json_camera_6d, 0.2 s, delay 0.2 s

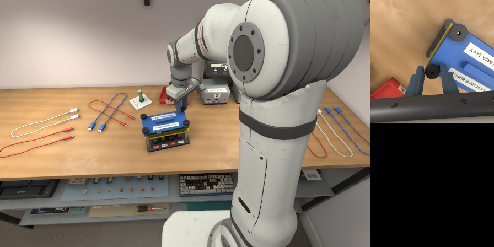R -14 -60 677, 0 67 75, -64 57 -51, 27. Base. Camera 582, 0 -67 -74
{"arm": {"position": [-0.014, -0.060, 0.677], "rotation": [0.770, 0.476, -0.426, -0.639, 0.573, -0.513], "gripper": 0.027}, "base": [0.000, 0.000, 0.000]}

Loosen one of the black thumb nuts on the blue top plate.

{"arm": {"position": [-0.014, -0.060, 0.677], "rotation": [0.721, 0.517, -0.461, -0.693, 0.537, -0.481], "gripper": 0.019}, "base": [0.000, 0.000, 0.000]}
